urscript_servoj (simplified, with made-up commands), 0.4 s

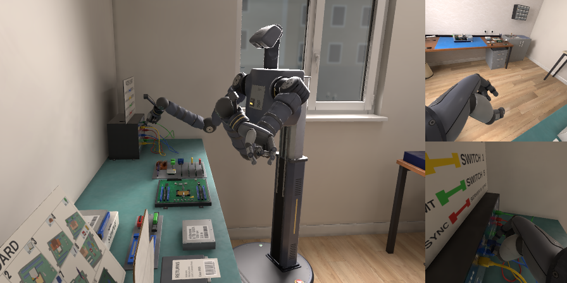R joints 24 28 8 92 -21 -95 103, 553 -576 176, 52 -25 -82, -39 -92 4, 1, tips 14 35 124, 16 58 126, 6 45 63, -10 43 56, -22 42 51. L joints 45 9 28 91 -72 -104 103, 461 609 287, 28 61 -74, 91 -42 0, 17, tips 15 -24 124, 15 -70 125, 6 -43 74, -10 -40 66, -22 -39 59. Torso joints 789. Base. Camera 964 1390 577, -39 -89 -25, -92 40 1
right: servoj([0.4266, 0.4965, 0.1364, 1.6031, -0.3752, -1.6506, 1.7950])
right: rq_move(253)
right: set_thumb([0.014, 0.035, 0.124])
right: set_index([0.016, 0.058, 0.126])
right: set_middle([0.006, 0.045, 0.063])
right: set_ring([-0.010, 0.043, 0.056])
right: set_little([-0.022, 0.042, 0.051])
left: servoj([0.7846, 0.1594, 0.4968, 1.5821, -1.2604, -1.8113, 1.7894])
left: rq_move(210)
left: set_thumb([0.015, -0.024, 0.124])
left: set_index([0.015, -0.070, 0.125])
left: set_middle([0.006, -0.043, 0.074])
left: set_ring([-0.010, -0.040, 0.066])
left: set_little([-0.022, -0.039, 0.059])
set_torso([0.789])
set_base([0.000, 0.000, 0.0000])

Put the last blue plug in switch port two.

right: servoj([0.4664, 0.4897, 0.1183, 1.5428, -0.3831, -1.6238, 1.8032])
right: rq_move(255)
right: set_thumb([0.020, 0.067, 0.109])
right: set_index([0.023, 0.026, 0.108])
left: servoj([0.7890, 0.1583, 0.4929, 1.5675, -1.2633, -1.8107, 1.7986])
left: rq_move(209)
left: set_index([0.015, -0.069, 0.125])
left: set_middle([0.006, -0.044, 0.074])
left: set_little([-0.021, -0.039, 0.058])
set_base([0.000, 0.000, 0.0001])
